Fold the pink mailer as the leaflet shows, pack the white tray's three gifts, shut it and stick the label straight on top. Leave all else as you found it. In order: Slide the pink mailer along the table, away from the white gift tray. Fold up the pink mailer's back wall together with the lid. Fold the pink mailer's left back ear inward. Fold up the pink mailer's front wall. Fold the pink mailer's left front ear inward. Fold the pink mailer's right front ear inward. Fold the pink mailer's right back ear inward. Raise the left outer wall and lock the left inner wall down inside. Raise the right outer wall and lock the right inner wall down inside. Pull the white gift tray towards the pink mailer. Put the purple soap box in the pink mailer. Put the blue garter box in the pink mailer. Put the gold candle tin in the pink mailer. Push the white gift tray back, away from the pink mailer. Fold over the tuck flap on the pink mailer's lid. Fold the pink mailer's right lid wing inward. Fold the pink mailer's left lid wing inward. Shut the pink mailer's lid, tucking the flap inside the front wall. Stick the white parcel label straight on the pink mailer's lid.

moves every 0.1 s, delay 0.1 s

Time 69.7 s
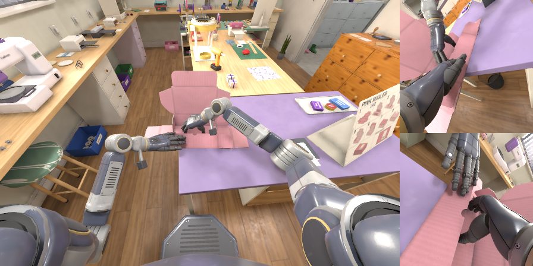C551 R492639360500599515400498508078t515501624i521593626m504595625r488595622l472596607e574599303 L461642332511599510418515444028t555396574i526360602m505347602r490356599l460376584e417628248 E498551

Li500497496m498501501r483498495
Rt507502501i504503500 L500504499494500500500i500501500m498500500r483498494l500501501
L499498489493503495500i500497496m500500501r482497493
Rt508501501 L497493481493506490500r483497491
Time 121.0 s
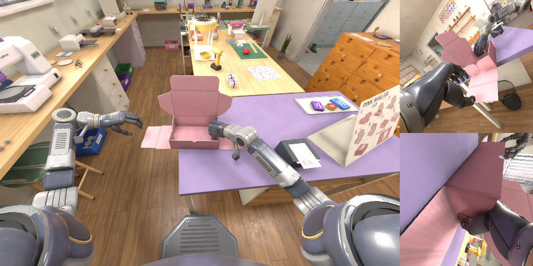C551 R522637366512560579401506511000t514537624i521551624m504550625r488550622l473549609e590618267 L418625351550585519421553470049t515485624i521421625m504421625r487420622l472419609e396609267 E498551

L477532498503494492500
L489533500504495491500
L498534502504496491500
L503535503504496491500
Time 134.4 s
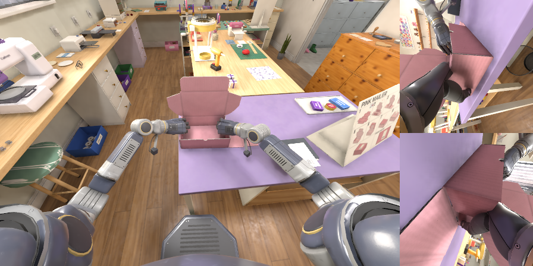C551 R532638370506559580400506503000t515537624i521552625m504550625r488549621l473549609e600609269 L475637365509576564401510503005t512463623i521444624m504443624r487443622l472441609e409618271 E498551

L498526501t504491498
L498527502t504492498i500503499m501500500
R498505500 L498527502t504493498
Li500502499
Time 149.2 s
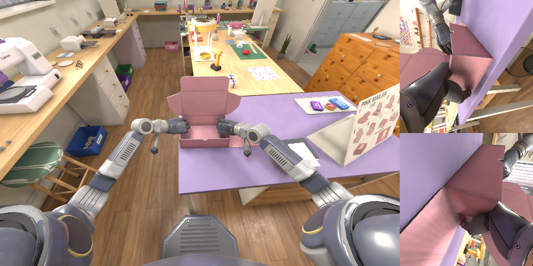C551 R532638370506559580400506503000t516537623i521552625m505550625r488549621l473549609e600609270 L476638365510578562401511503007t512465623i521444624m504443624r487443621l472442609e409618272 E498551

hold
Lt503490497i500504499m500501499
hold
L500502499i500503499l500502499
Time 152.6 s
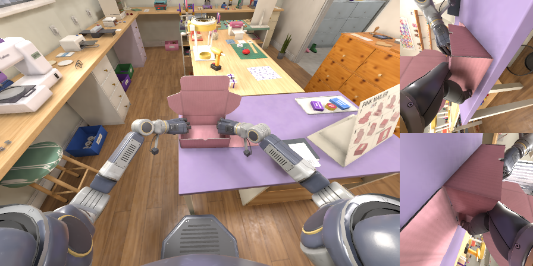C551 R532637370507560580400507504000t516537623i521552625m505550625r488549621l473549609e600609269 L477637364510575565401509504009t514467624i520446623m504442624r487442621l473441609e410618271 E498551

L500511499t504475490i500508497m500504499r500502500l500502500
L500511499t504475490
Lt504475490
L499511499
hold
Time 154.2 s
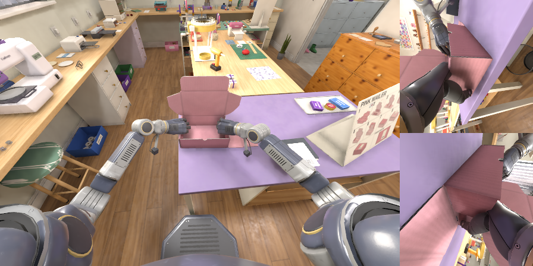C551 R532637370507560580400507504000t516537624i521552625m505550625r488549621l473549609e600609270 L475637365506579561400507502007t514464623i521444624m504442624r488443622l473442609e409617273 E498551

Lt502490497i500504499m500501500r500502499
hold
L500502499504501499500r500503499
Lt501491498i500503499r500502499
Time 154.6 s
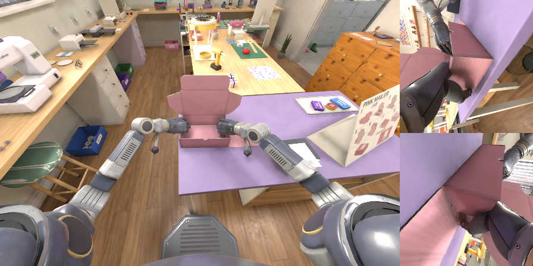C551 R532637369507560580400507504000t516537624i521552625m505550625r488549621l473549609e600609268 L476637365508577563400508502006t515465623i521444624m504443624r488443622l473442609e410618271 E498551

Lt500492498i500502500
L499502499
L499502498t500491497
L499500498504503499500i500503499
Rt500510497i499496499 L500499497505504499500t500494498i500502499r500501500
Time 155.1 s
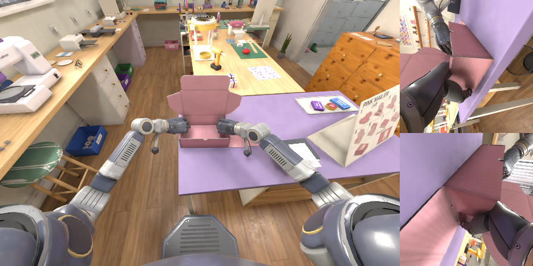C551 R532637369507560580400507504000t516537624i521552625m505550625r488549621l473549609e600609268 L476637364508577563400509502007t515465624i521444625m504443624r488443622l473442609e410618270 E498551

L500498497506504499500t500499500i500500499r500501500
L500498497t499501500i500498500m500498500r500498500l500498500
L501499498504502499500t499501499i500497500m500497500r500496500l500496500
L501499498t499499499i500499500m500498500r500498500l500498500
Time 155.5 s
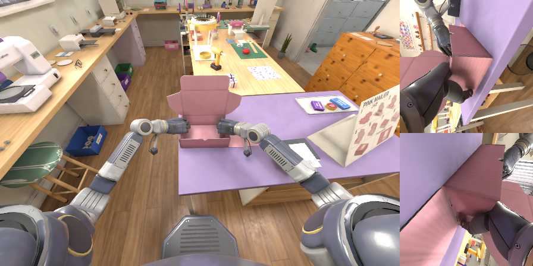C551 R532637369507560580400507504000t516538624i521553625m505550625r488549621l473549609e600609268 L476636364511574566401510506011t515468624i521444624m504442624r488443622l473441609e410619269 E498551

L502499498t499500499i500498500m500498500r500498500l500498500
Lt499505500i500491501m500493501r500490500l500491500
L503499499t499508500i500489501m500491501
L503499499501501500500t500508500r500492500l499491500
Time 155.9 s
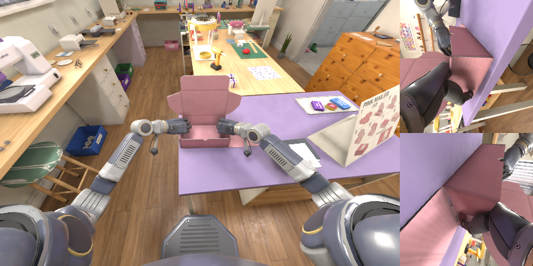C551 R532637369507560580400507504000t516538624i521553625m505550625r488549621l473549609e600609268 L477636364512573567401510507020t515472624i521437625m504436625r487435622l473434609e411619269 E498551

Lt500503500
Lt501499500
Li500499500m500499500
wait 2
L498500499500502499500r500503500l500503500
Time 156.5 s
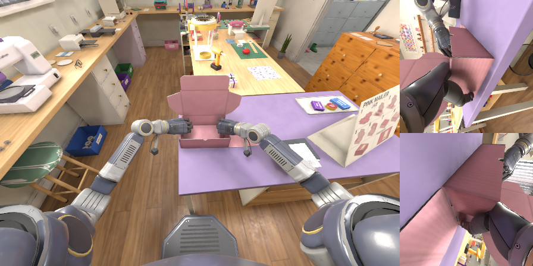C551 R532637369507560580400507504000t516538624i521553625m505550625r488549621l473549609e600609268 L478636364513573567401510507030t515476624i521431625m504431625r487430622l472428609e411619269 E498551

L496499500499503497500t500496500i500502500m500501500r500505500l500506500
L495499501499503496500t500498500i500503500m500503500r500503500l500503500
L496499501500504496500t500497500i500505500m500504500r500505500l500505500
L496499501500504496500t500497500i500505500m500505500r500505500l500505500
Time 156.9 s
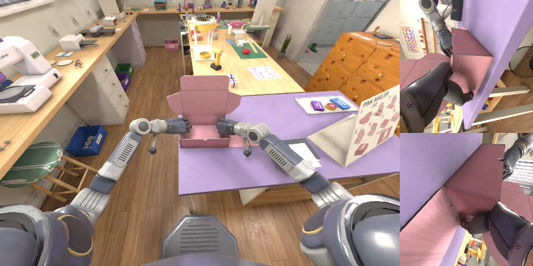C551 R532637369507560580400507504000t516538624i521553625m505550625r488549621l473549609e600609268 L477636364518573566402514511026t515473624i521432625m504432625r487434622l472432609e410619269 E498551

L496500501499503496500i500505500m500505500r500505500l500505500
L497501500t500497500i500505500m500505500r500506500l500505500
L498501500500501499500t500497500i500505500m500505500r500506500l500505500
Lt500497500i500505500m500505500r500506500l500505500
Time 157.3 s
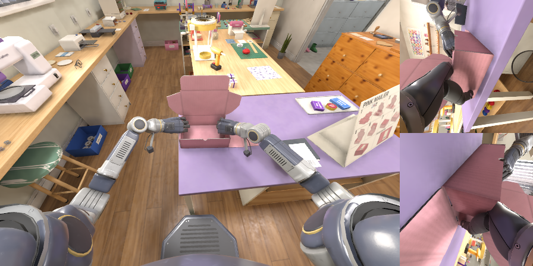C551 R532637369507560580400507504000t516538624i521553625m505550625r488549621l473549609e600609268 L476635364524573564403519514017t515470624i521438625m504438625r487440622l472438609e410618269 E498551

L499501500501501500500t500497500i500505500m500505500r500506500l500505500
Lt500496500i500505500m500505500r500501499l500501500
Lt499501500i500505500m500505500l500499500
Li500501500m500505500
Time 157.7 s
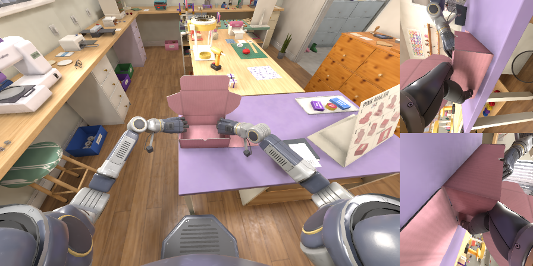C551 R532637369507560580400507504000t516538624i521553625m505550625r488549621l473549609e600609268 L476635364524573564403519515009t515468624i521444626m504444625r487445622l472442609e410618270 E498551

Lt500496499i500502499m500500499l500501500
L498503501t501490498i499504498m500500499
L498513509t501488497i499506498m501502498
L498522516r500501500l501502500
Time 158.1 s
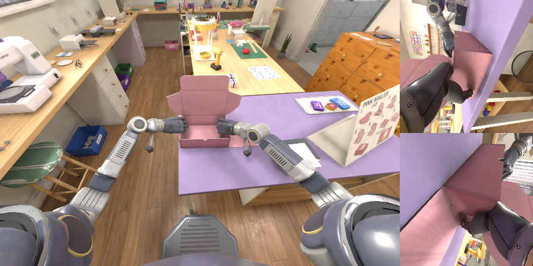C551 R532637369507560580400507504000t516538624i521553625m505550625r488549621l473549609e600609268 L476636365524573564403519515007t515467624i521446625m504445625r487444621l472442610e410618270 E498551

L498523513i500505498
L498521509t502492498m500502499
hold
hold
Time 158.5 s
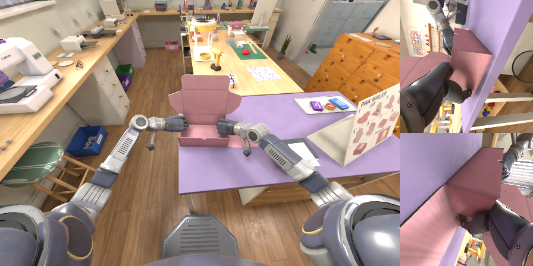C551 R532637370508560580400507505000t516538624i521553626m505550625r488549621l473549609e600609270 L476637369525573563403520515006t513466624i521446625m504445625r487443622l472441610e411617275 E498551

L497520508
L497520506502501501500t503490497m500503499e502502498
L498519501502504501500i499506498
L498519499502504501500
L498519499t503489497r501502499
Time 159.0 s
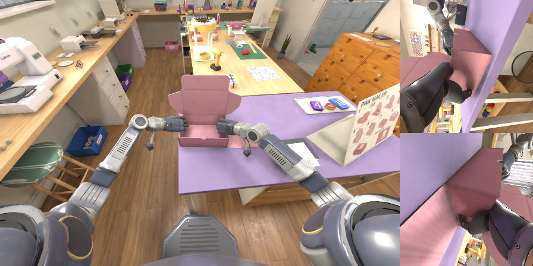C551 R532637370507560580400507504000t516538624i521553626m505550625r488549621l473549609e599609269 L475637368527574562404520517006t513466624i521446625m504445625r487444622l472442610e409616275 E498551

L499516499l501503499
L499512500503501502500
L499507500504500503500
L499503500504499502500
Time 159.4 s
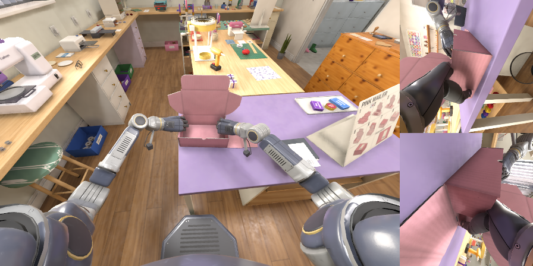C551 R532637370507560580400507504000t516538624i521553626m505550625r488549621l473549609e600609269 L476637368525575561403519517006t512466624i520446625m504445625r488444622l472442610e409616275 E498551

L500501499503499501500
hold
hold
hold
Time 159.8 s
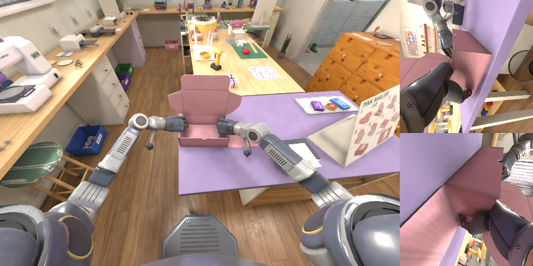C551 R532637369507560580400507504000t516538624i520553626m505550625r488549621l473549609e600609268 L476637367523575562403516517006t513466624i520446625m504445625r488444622l472443610e409616274 E498551

R500502500i500494498 L500503500
Re499495498 Le502496496
Re498490497 Le503491495
Re497488496 Le505490494
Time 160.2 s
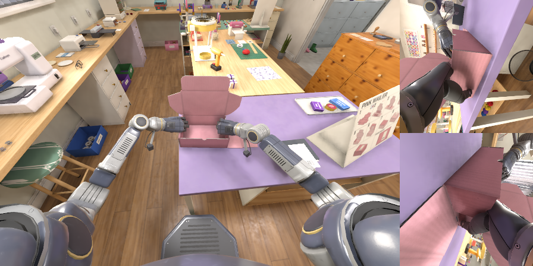C551 R532639369507560580400507504000t516538624i521553626m505550625r488549621l473549609e600610268 L476639367523575562403516517006t514466624i520446625m504445625r488444621l472443610e410617273 E498551

Re497488497 Le506490494
Re497487497 Lt501489497l499501500e506489494
Re497488498 L500502499e506490495
Re498490498 Le505492495
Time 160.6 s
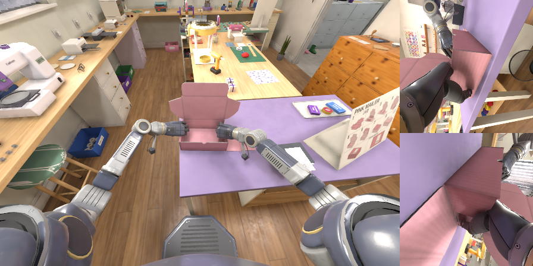C551 R532647369507560580400507504000t516538624i521553626m505550625r488549621l473549609e599612267 L476646367523575562403516517006t513466624i520446625m504445625r488444621l472443610e411619272 E498551

R501501499 Ll500503499
hold
hold
hold
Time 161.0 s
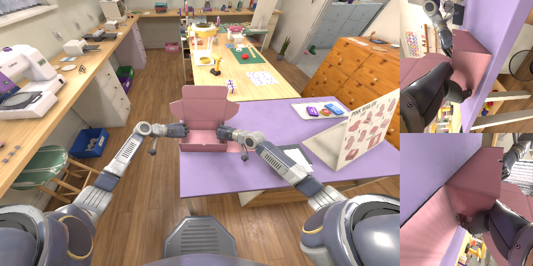C551 R532649369507560580400507504000t516538624i521552626m505550625r488549621l473549609e598612266 L476648367523575562403516517006t513466624i520446625m504445625r488444621l471443610e412619271 E498551

R499501500 L500503500503499501500
hold
hold
Rt500507498i500496499m500497499 L500504500503499501500t501485495i500509497m500504498l501502499
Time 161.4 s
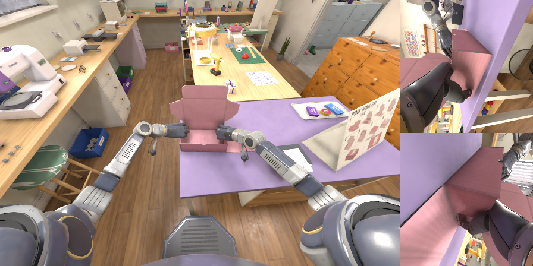C551 R532649369507560580400507504000t516538624i521552626m505550625r488549621l473549609e598612267 L476648367522574563403515516006t513466624i520446625m504445625r488444621l472443610e412619271 E498551

Rt500502499i500499499m500499499 L501505500503498502500t503473488i499516493m501508496r500503499l502503499
Rt500499500i500501500m500501500r500501500l500501500 L501505500503497502500t505460478i499523488m501512494r500505498
L501505500503497503500
Rt500499500i500502500m500502500r500502500l500502500 L501506501503497503500t506461478i500525487m500513493r501506498l501504499
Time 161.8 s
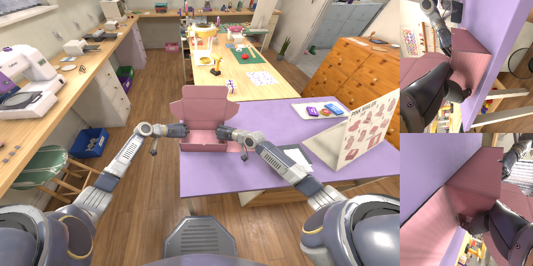C551 R532649369507560580400507504001t516536624i521553626m505551625r488549621l473550609e598612267 L476649367520575564402514514003t513464623i520446625m505445625r487444621l472443610e412619271 E498551

Ri500501500m500501500r500501500l500501500 L501506501503497503500
Rt500495500i500506500m500506500r500507500l500506500 L501507501503497503500
R500500499m500507500r500509500l500509500 L501507501503497503500
R500490494t500486500i500513500m500514500r500512500l500517500
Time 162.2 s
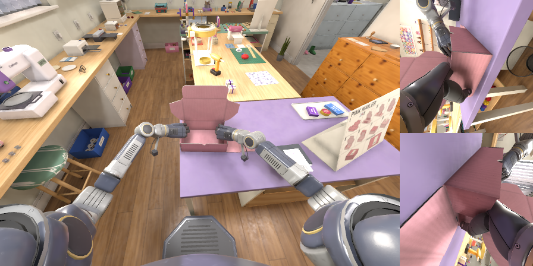C551 R532649370507560580400507504008t516533624i521557626m505555625r488554621l473554609e598612267 L476649367516575564401511512003t513464623i520446625m503446625r488445622l472443610e412619271 E498551

R499479489t499493500i500504500m500506500r500507500l499509500
R499472487501500500500t499489500i500509500m500511501r500511500l499512500
R500472486t500498500i500503500m500504500r500506500l500505500 L500507501502499501500
R500473487t500495500i500509500m500509500r500510500l501510500
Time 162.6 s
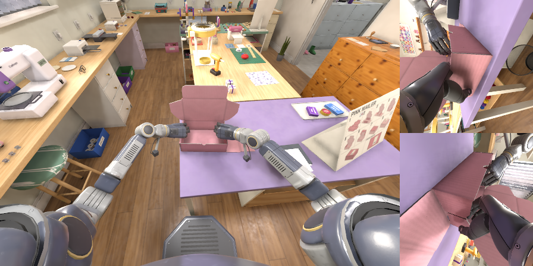C551 R531640365507559580400507504030t515522624i521567626m504567626r488567621l472569609e599612264 L476649367514575565401509511003t513464623i520447625m503446625r488445621l472444609e412619271 E498551

R501474488498500500500t500501500i500504500m500503500r500504500l501504500
R506477489495500502500t500498500i500505500m500506500r500506500l500505500
R510481491491501504500i500503500
R514485493487502506500t500498500l500503500
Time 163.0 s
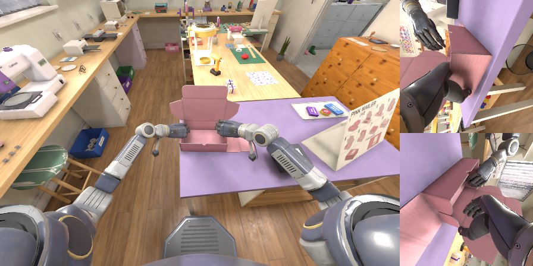C551 R534629359506565576400504504039t515520624i521574626m504574625r488575621l472576609e604608263 L476649368513575565401509510003t513464623i520447625m503446625r488445621l472444609e412619271 E498551

R516487494485501507500t500498500i500502500m500502500r500502500
R518488495484501508500
R518488495484502508500i500501500l500501500
R519488495484502508500t500499500e508484504
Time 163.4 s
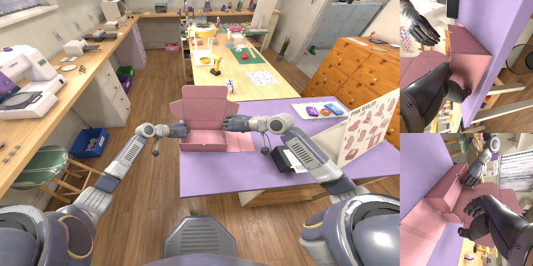C551 R540624356499580561400495506043t515518624i521576626m504576625r488576621l473578609e607603264 L476649368513575565401509510003t513464623i520447625m503446625r488445621l472444609e412619271 E498551

R519488495484502508500t500499500i500501500m500501500r500501500l500501500e508484504 Lt505460478i499524488m502512494l500502499
R518489494484502507500l500501500
R518489494484501507500t500498500i500502500m500501500r500501500l500501500
R518489495484501508500t500499500l500501500
